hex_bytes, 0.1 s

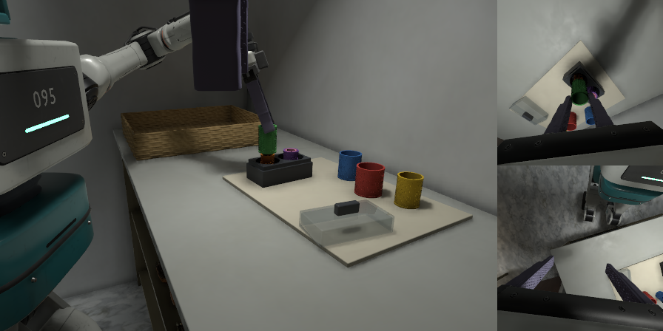R -15 10 263, 0 100 0, 2 0 100, 128. L 44 168 805, 34 94 -2, 7 0 100, 42. Base. Camera 1094, 0 31 95, 100 1 0

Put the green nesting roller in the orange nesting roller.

800800800800800800000807801812800800800B5B800800800
